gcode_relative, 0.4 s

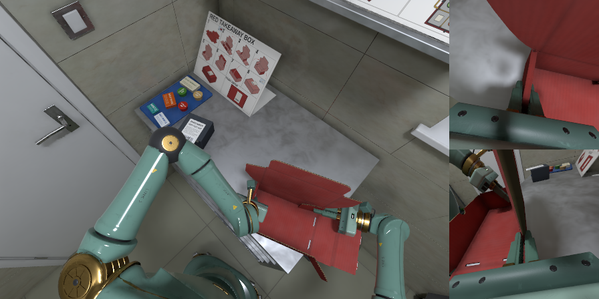R 537 -175 892, -14 93 -33, 99 15 1, 5. L 456 42 888, 53 7 -85, 11 -99 -1, 9. Base. Camera 253 7 1670, 38 26 -89, 51 -86 -4

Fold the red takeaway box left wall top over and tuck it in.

T1 G91 G1 X0.0 Y0.0 Z0.0 A0.0 B0.0 C0.0 S1.1
T2 G91 G1 X-0.3 Y-0.1 Z-11.1 A0.0 B0.0 C0.0 S7.8
